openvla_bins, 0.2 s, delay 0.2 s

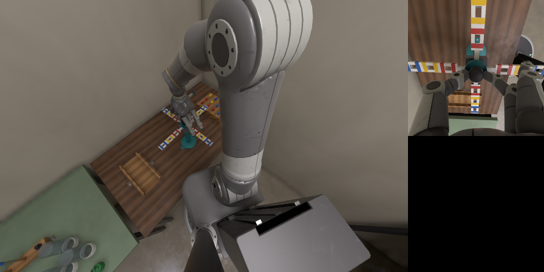R -110 -86 760, -1 50 86, 75 57 -32, 28, tips 0 -27 175, 30 103 173, 0 25 178, -30 97 176. Base. Camera 869, 0 -50 -86

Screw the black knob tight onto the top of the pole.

128 128 128 128 128 128 52 128 122 129 128 127 129 128 136 130 128 128 128 128 128 128
